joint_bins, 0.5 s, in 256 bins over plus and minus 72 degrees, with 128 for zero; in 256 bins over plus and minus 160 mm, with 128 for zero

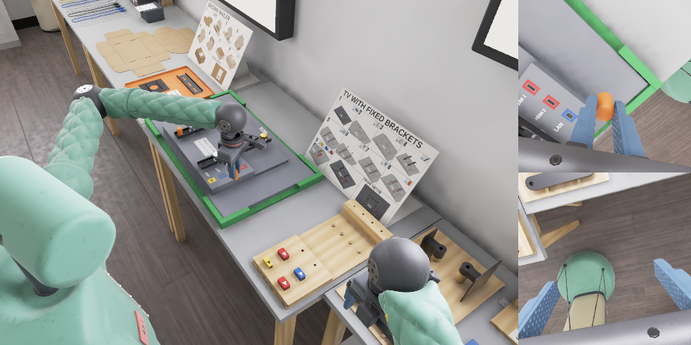R joints 103 68 -79 134 -71 103 -112, 519 -294 291, 0 0 -100, 0 -100 0, 110. L joints 79 70 -72 129 91 -98 -2, 586 342 148, 0 -1 -100, -87 -50 0, 18. Torso joints 578. Camera 161 -462 1019, 39 61 -69, 84 -54 0

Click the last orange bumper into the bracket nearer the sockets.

128 128 128 128 128 128 128 255 124 150 131 124 129 132 103 22 127
